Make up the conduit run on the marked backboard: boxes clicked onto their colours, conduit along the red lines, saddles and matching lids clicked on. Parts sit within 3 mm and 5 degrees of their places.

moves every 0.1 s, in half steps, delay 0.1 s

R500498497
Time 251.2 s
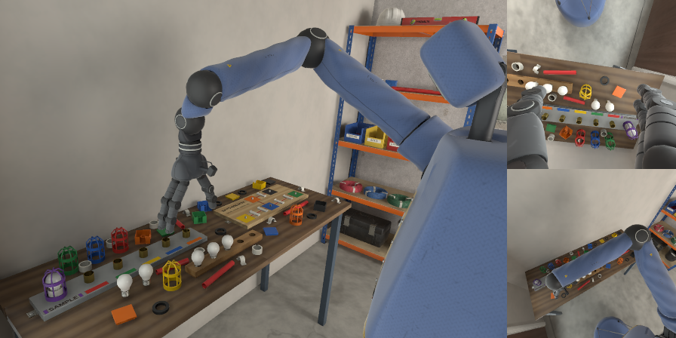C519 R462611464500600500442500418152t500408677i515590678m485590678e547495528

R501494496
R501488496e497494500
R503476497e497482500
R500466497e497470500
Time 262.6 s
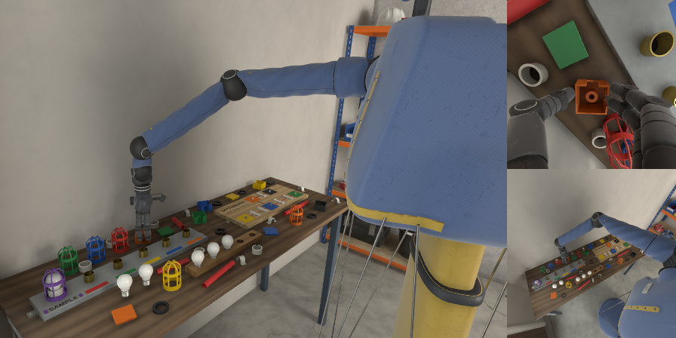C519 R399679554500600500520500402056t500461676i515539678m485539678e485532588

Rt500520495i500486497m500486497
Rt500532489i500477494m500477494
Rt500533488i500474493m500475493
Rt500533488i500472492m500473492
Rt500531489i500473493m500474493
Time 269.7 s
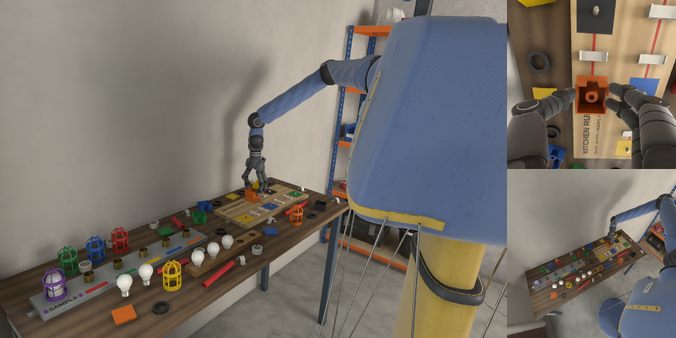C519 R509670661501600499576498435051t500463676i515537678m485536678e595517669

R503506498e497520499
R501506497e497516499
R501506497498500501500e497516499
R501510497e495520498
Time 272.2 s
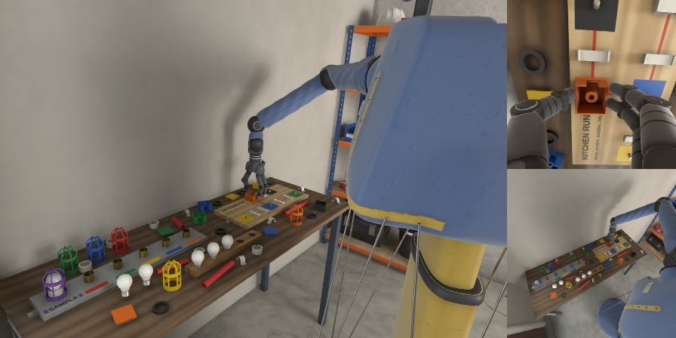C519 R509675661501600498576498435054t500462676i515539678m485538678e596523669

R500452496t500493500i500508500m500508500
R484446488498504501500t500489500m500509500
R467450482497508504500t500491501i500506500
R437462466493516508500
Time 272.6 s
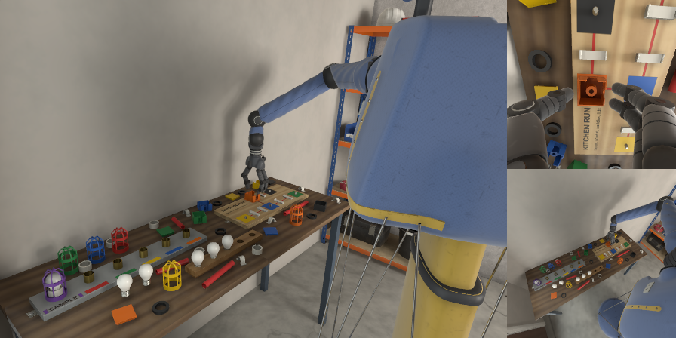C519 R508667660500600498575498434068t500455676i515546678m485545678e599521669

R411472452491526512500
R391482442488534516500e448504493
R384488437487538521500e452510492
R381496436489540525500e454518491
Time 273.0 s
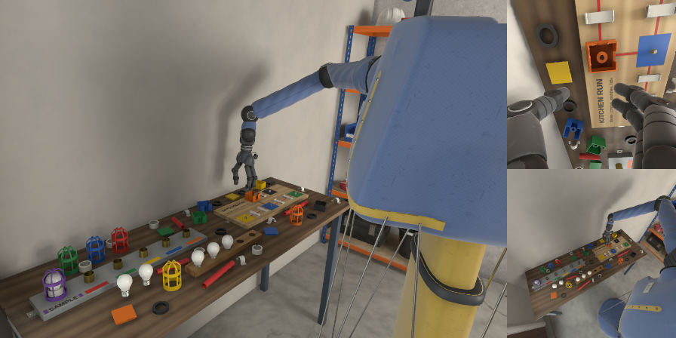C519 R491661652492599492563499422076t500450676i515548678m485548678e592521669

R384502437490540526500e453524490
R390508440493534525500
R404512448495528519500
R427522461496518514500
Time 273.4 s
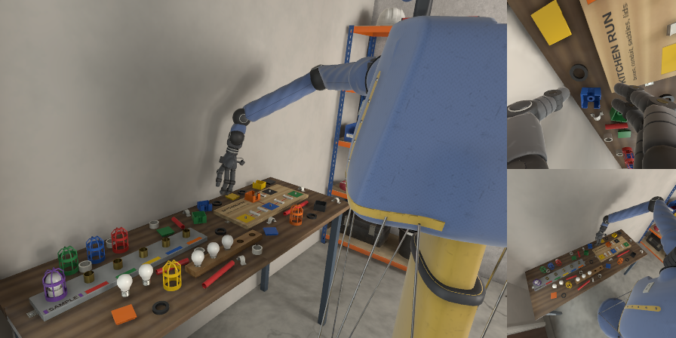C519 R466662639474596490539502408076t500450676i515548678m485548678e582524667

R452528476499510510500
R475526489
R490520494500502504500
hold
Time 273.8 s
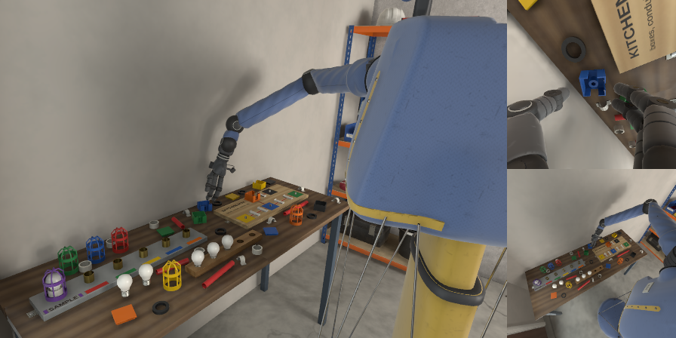C519 R454668634467594491531502405076t500450676i515548678m485548678e574530664

hold
hold
R504510495
R506522494502502499500
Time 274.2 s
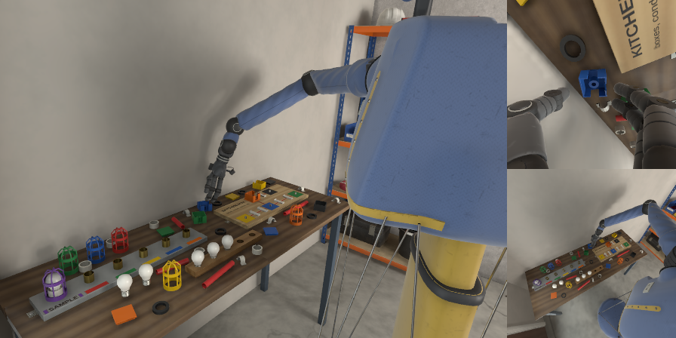C519 R453669634466594491530502405076t500450676i515548678m485548678e573530664

R502530492
R494530494
R493530495501502502500e476516490
R493526495
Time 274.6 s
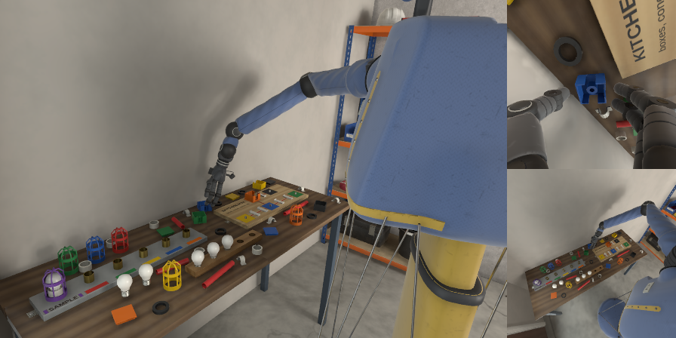C519 R453675633467594492530503404076t500450676i515548678m485548678e571533663

R495518496
R498510497
R498504497
hold
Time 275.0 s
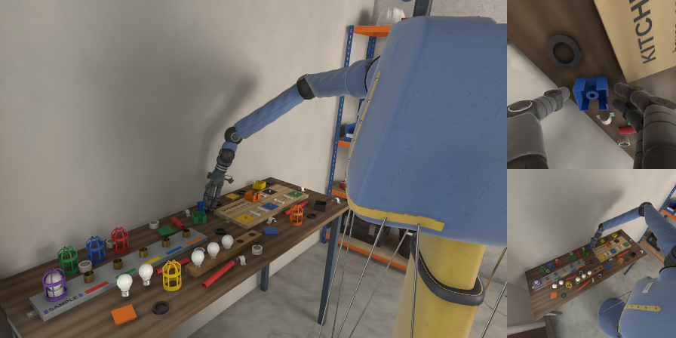C519 R452680633466594493529503404076t500450676i515548678m485548678e568535662

R501496497
hold
Rt500504500i500496500m500496500
R500496500t500512500i500488500m500488500
R501496502t500512500
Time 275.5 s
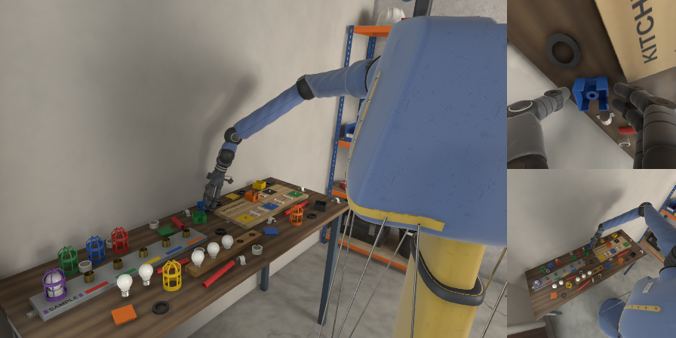C519 R451680632466594493529503404072t500452676i515547678m485547678e568535662

R499496503t500511500i500488500m500489500
R499496503t500508498i500495499m500494499
Rt500520495i500487497m500483497
Rt500532489i500478494m500474493
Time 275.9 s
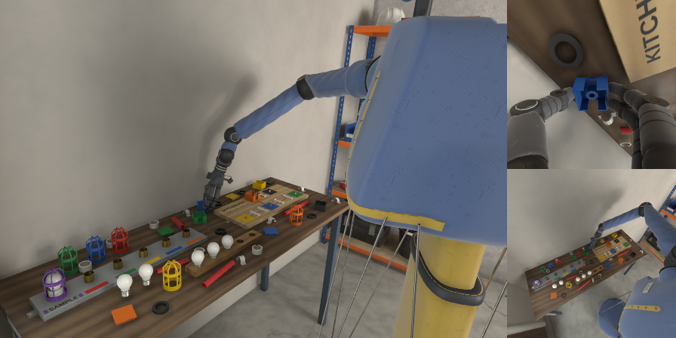C519 R451680633466594493529503404055t500461676i515536678m485540678e568535662

Rt500532488i500477493m500472492
Rt500534488i500474493m500469491
hold
Rm500468491
R503494498
R511476499500504500500
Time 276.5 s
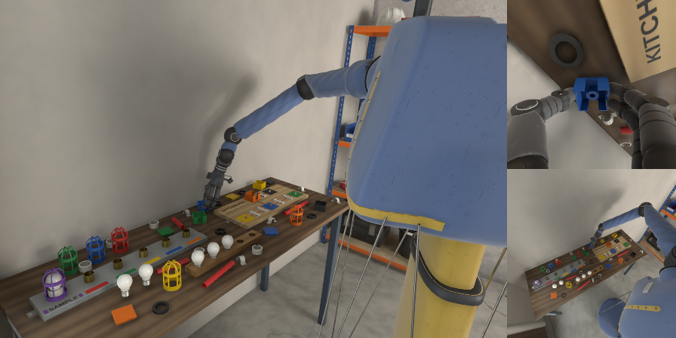C519 R451680633466594493529503404052t500463675i515536677m485540678e568535662

R522454502500514500500
R539434503500534500500
R558428504500554500500
R569432505500566500500e555478517
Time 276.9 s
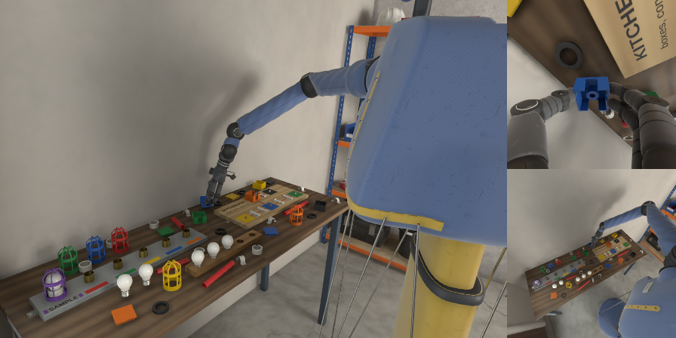C519 R455673634465594497517503402052t500463675i515536678m485540678e574532664

R574448504500572500500e544484512
R574462504500576500500e529492507
R573474503499576498500e514494504
R570480502499576498500
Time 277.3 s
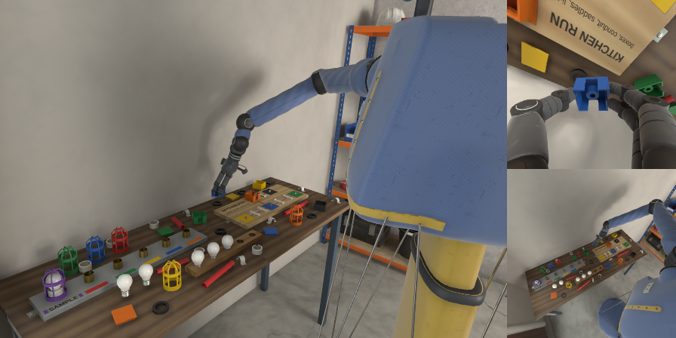C519 R470661636467593514467503406052t500463675i515536678m485540678e585529667

R569484505502576499500
R569488505502576499500
R568490503501576497500e472502495
R568494503501576497500e467500494
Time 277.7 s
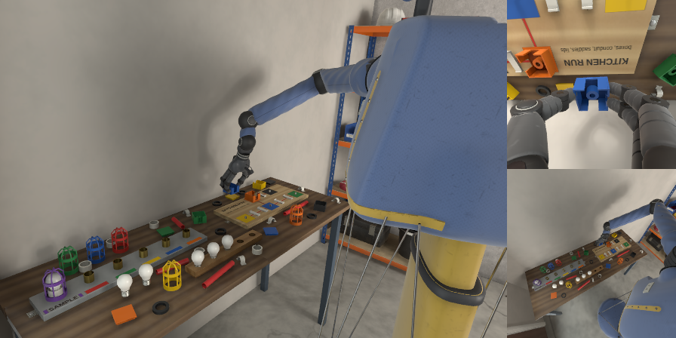C519 R485658638479594528423502436052t500463675i515536678m485540678e585529667

R566496504501576497500
R568498503501578497500e465500490
R569498505501578497500e461476492
R572498505501576497500e461456492
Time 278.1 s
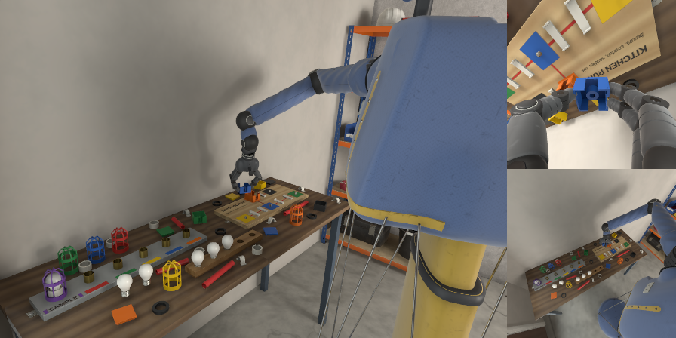C519 R499658639497594534401502485052t500463675i515536678m485540678e580528666

R576500508501576497500e476464495
R583504508501578497500e503488501
R587512508501576497500e527506508
R584522510501568497500e534514508
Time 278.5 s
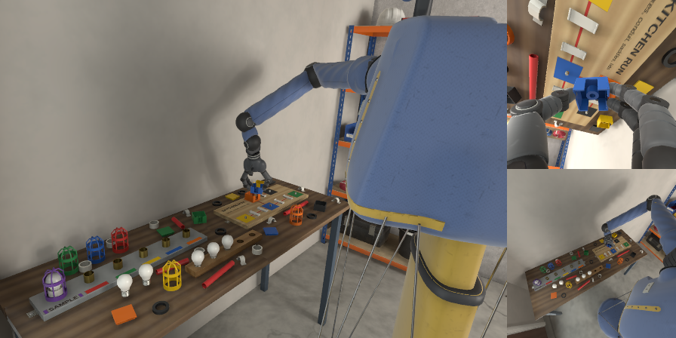C519 R515658641516594531408502539052t500463675i515536678m485540678e577522666

R571532508501554497500e529514507
R548536503502536499500
R521534497500518500500
R503526496500506500500
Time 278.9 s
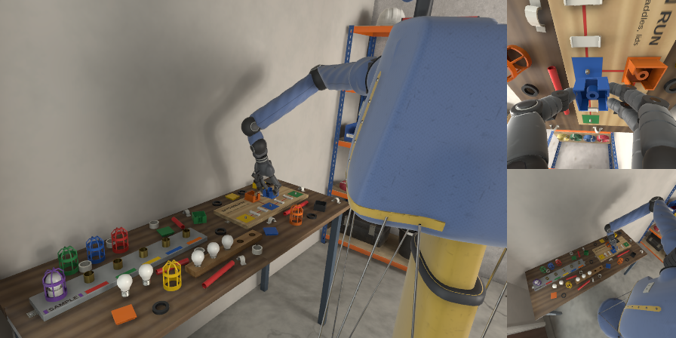C519 R530665642527593523431503572052t500463675i515536678m485540678e583524667

R501520497
hold
R503500498
hold
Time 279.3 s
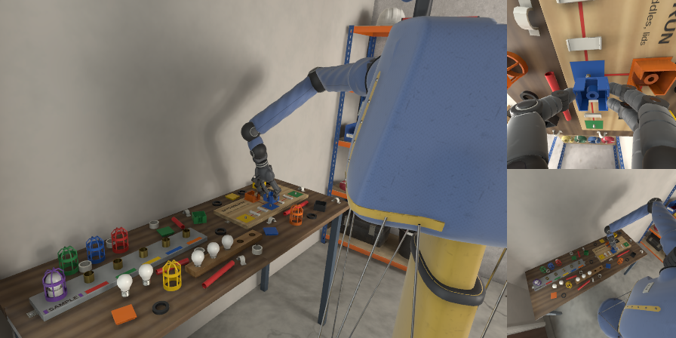C519 R530670642528593522433503574052t500463675i515536678m485540678e581526666

hold
R500498491
R498500485
R497500483501500502500
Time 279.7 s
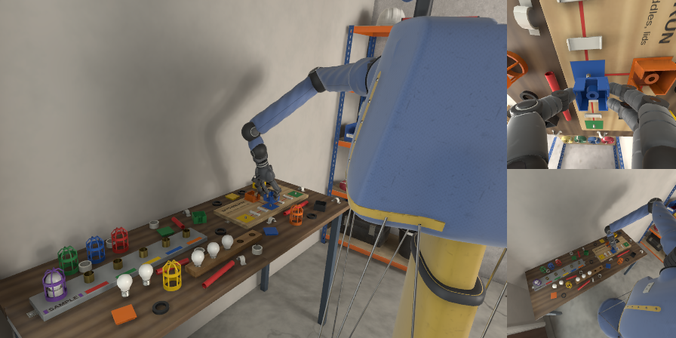C519 R530670642528593522433503574052t500463675i515536678m485540678e581527666

R499500482
R499500482499502503500
R499500482
hold
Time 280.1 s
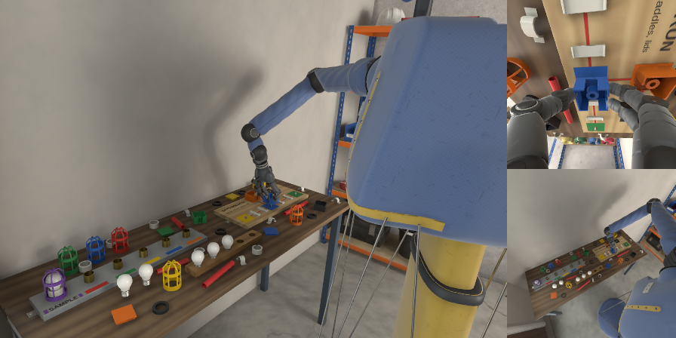C519 R529671639527594522433502574052t500463675i515536678m485540678e580527666

hold
hold
R502502495501498502500
R501506493
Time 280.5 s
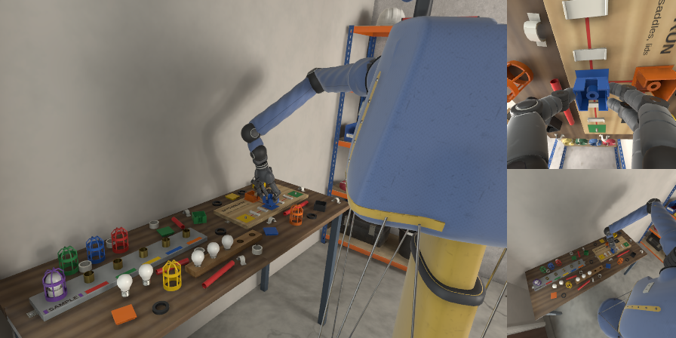C519 R529671638527594522433502574052t500463675i515536678m485540678e580528666

R502506495
R501504497
R501506497
R501508497
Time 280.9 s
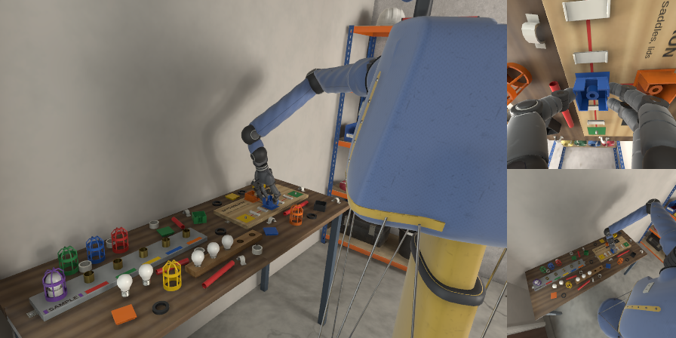C519 R529673637526594522433501574052t500463675i515536678m485540678e579528666

R502510499
R503512496
R503514496e495502498
R500512496
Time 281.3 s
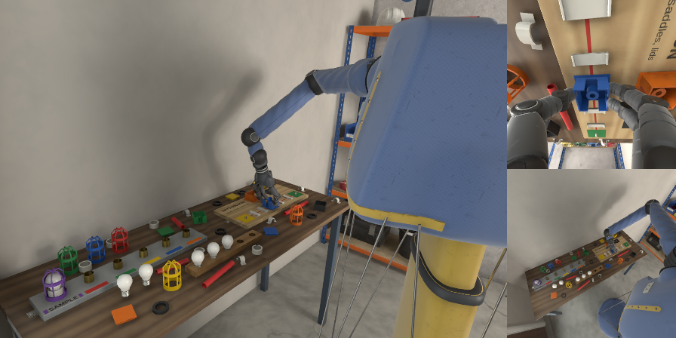C519 R529676637526594523433501574052t500463675i515536678m485540678e578530665

R500516496
R501520497t500534488m500470492
R500524496
R500528496
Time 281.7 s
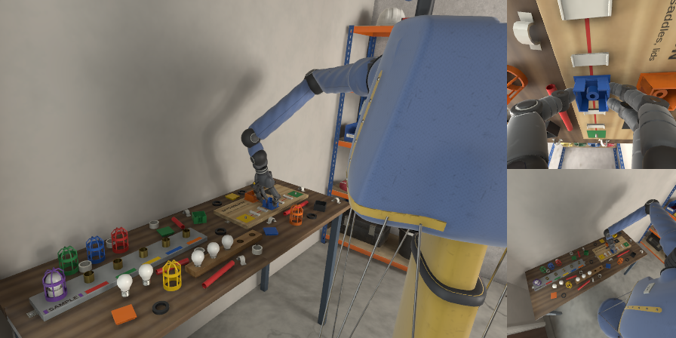C519 R529676637526594523432501574052t500464675i515536677m485540678e577529665

hold
hold
R500518496
R500508496
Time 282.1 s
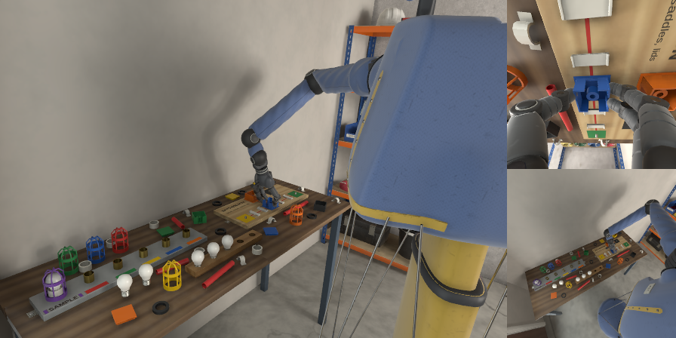C519 R529676637526594523432501574052t500464675i515536677m485540678e577530665

R500500496
R500494496
R500492496
hold
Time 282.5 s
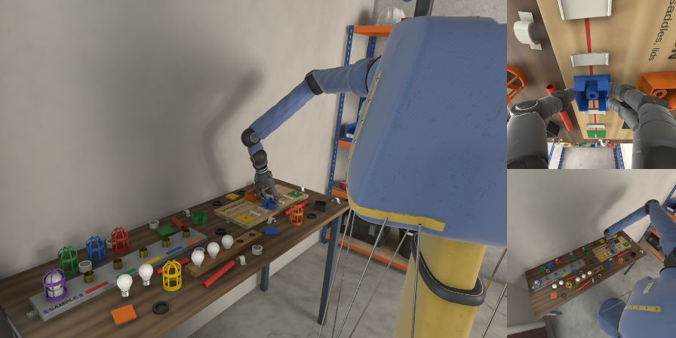C519 R529676637526594522432501574052t500463675i515536678m485540678e578530665

R499494494
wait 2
R499496494t500517496i500486497m500484497
Rt500499500i500499500m500499500
Rt500498500i500501500m500501500
R500492496t500498500i500502500m500502500
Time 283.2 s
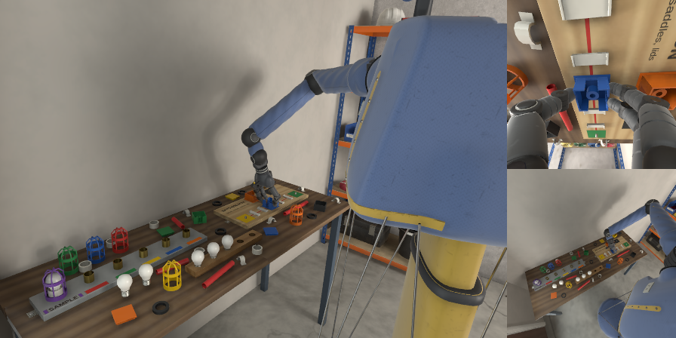C519 R529676637526594523432501574055t500462676i515537678m485541678e578529665

R500474496t500497500i500503500m500503500
R504454495500498500500t500492500i500509500m500507500
R518446499498488501500t500489501i500510500m500508500
R536452503497476504500t500492501m500504500
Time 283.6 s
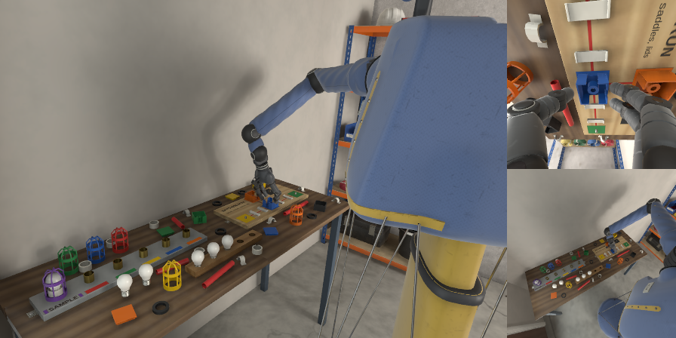C519 R529670637526594523431501573066t500456676i515543678m485546678e580528666

R561464507494458506500e603474520
R579472510491444505500i500501500
R585480512491438505500
R582488511491436505500
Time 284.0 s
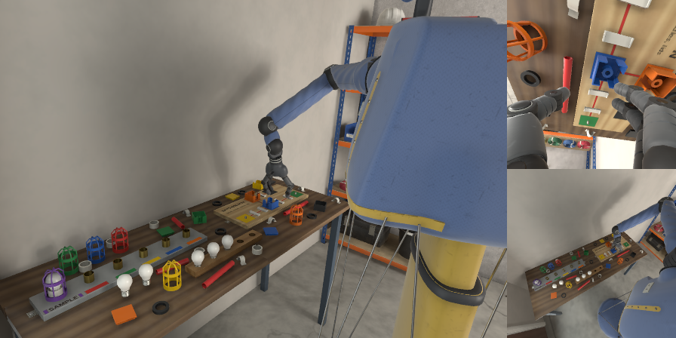C519 R542663639514596524412501547076t500450677i515548678m485549678e600523670

R575494511490434503500
R568494510489436501500
R565494509488436500500
R565496509488436500500
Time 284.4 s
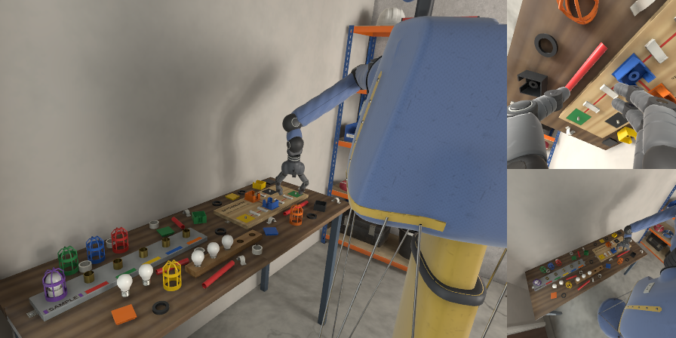C519 R557662641501598521400501502076t500450677i515548678m485549678e633521668

R566496511488438500500
R566498511487436498500e623488461
R568498510488434495500e610492463
R573500512488430495500
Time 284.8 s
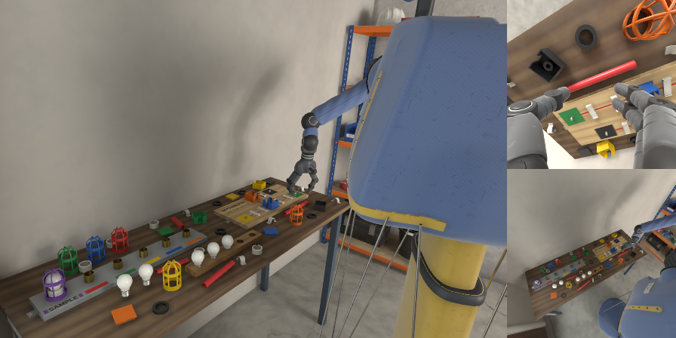C519 R570662644495599512410501457076t500450677i515548678m485549678e660518662

R580504512489426492500
R586508514491428492500
R587512513492432491500e554486474
R576520512495444491500
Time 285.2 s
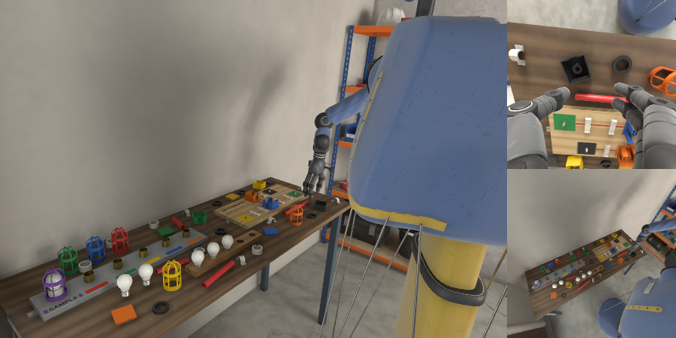C519 R587664646497600502443499418076t500450677i515548678m485549678e677514654

R551528508497462495500
R526532501498478497500
R507526501
R501516497
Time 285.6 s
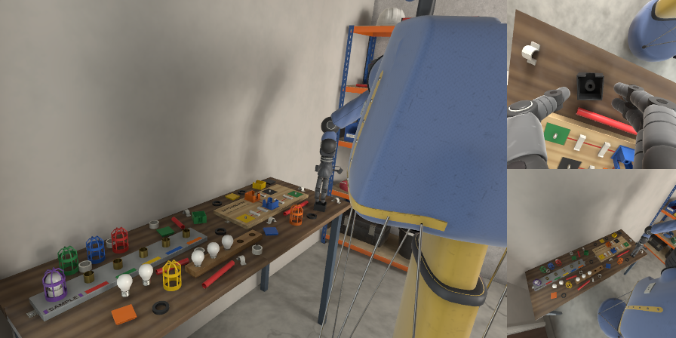C519 R597670648500600499465499406076t500450677i515548678m485549678e680513652

hold
R501498497
hold
hold
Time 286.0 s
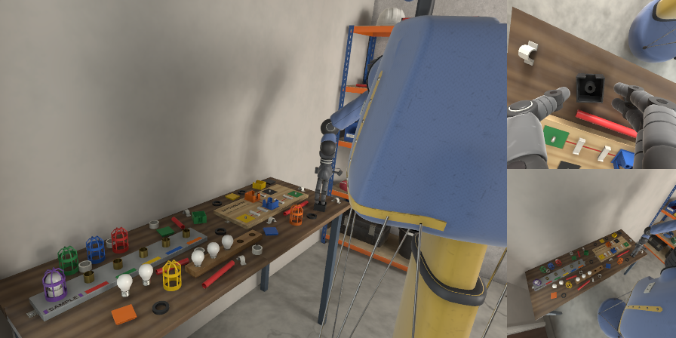C519 R597671648500600499465499406076t500450677i515548678m485549678e679513653

hold
hold
R499498498
hold
R499498498
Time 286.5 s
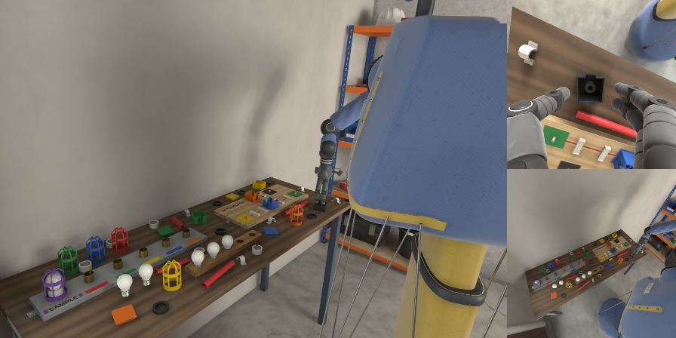C519 R596671648500600499465499406076t500450677i515548678m485549678e679513653

hold
hold
R500508500
R499518503502498499500
R497526504
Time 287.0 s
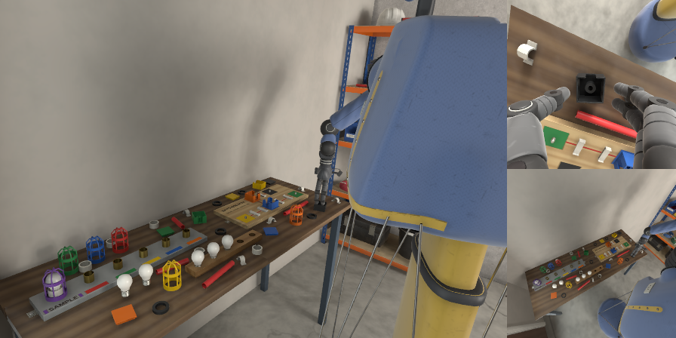C519 R596673648500600499465499406076t500450677i515548678m485549678e678513654

R498528501503498501500
R499526498e468498516
R501522497e468496516
R503516496
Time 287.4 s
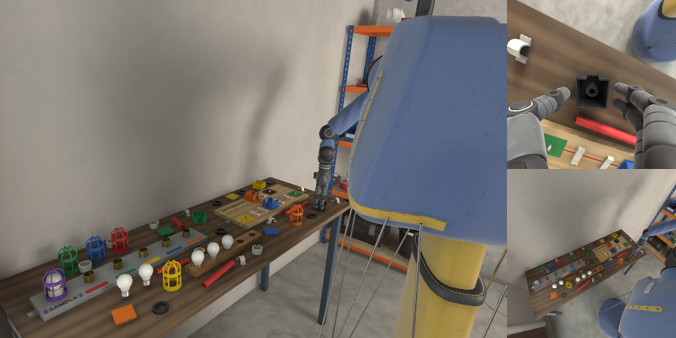C519 R596679649500600500466500406076t500450677i515548678m485549678e672514657

R501510497
hold
R501500497
hold
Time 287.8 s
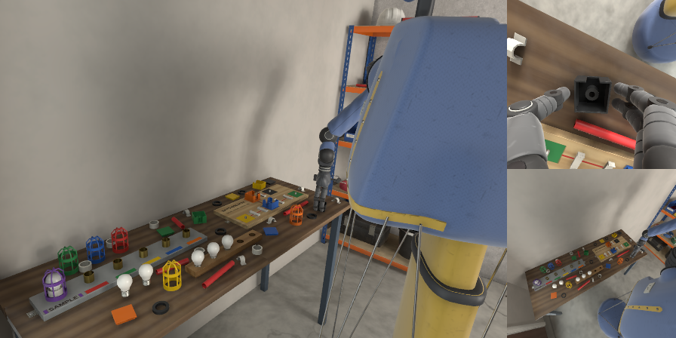C519 R596681649500600500466500406076t500450677i515548678m485549678e669514658

hold
Rt500504500i500496500m500496500
Rt500512500i500488500m500488500
Rt500512500i500488500m500488500
Rt500511500i500488500m500488500
Rt500508499i500494499m500493499
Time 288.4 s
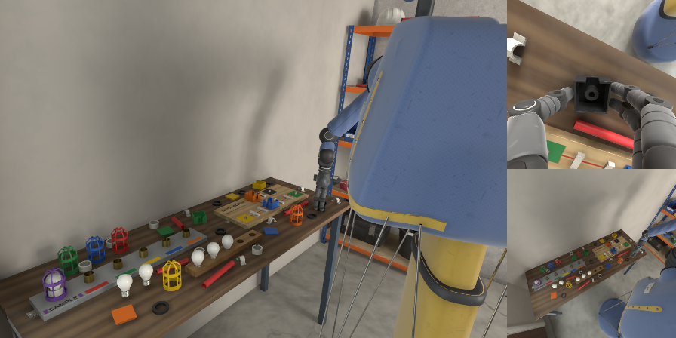C519 R596682649500600500466500406058t500459677i515540678m485540678e669514658

Rt500520494i500486496m500485496
Rt500533488i500477493m500476493
Rt500533488i500476493m500476493
Rt500533488i500474493m500474492
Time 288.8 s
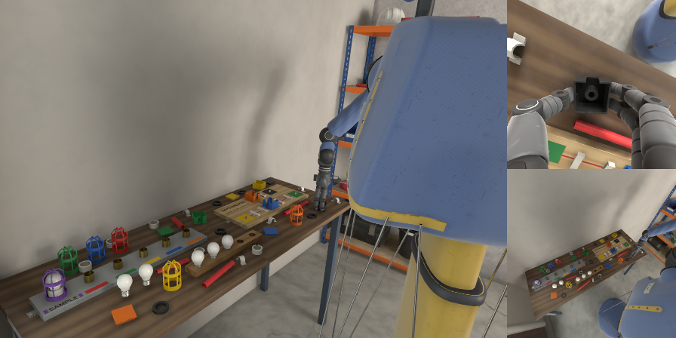C519 R596682649500600500466500406052t500463676i515537678m485537678e669514658

Rt500532489i500475493m500474493
Rt500531490
Ri500475494m500475493
Rt500530490i500476494
R499492498
R499474498500502500500m500476493
R496454500500510500500
R481442511500524500500
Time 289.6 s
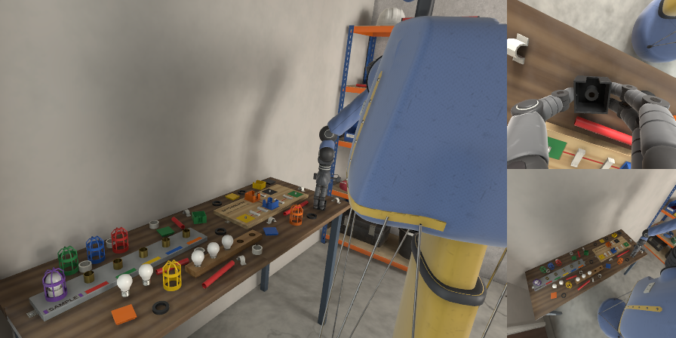C519 R596678649500600500465500406051t500463676i515537678m485537678e670513657

R458440524500538500500
R435448536500554500500e483514510
R420462545500566500500e461522517
R416476550500572500500e445522524
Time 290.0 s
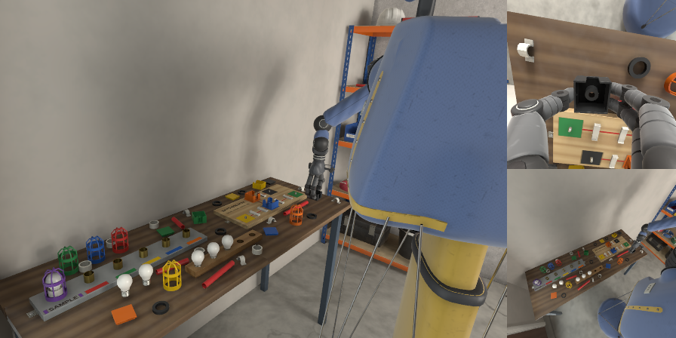C519 R586667655500600500438500422051t500463676i515537678m485537678e672513656

R419484548500574500500e436520525
R424490545502574499500
R427492541502574499500
R427494541503574501500
